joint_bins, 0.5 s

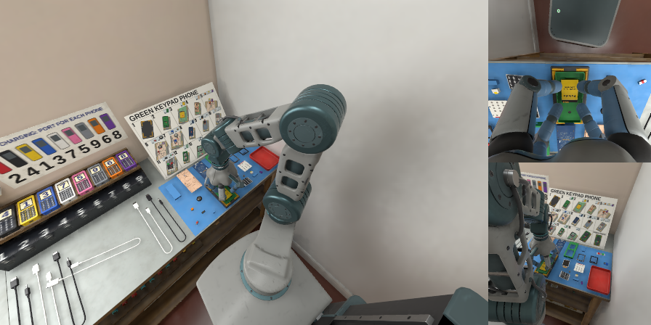R joints 56 -80 -7 139 0 48 -30, 372 -38 47, 0 0 -100, 58 82 0, 44, tips 0 -32 158, 31 0 157, 0 32 158, -32 0 158. Torso joints 479. Base. Camera 4 119 666, 54 -37 -76, -57 -82 0

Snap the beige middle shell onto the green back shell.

128 128 125 126 128 133 128 68 128 128 128 128 128 128 128 128 128 128 128 128 128 128 128 128
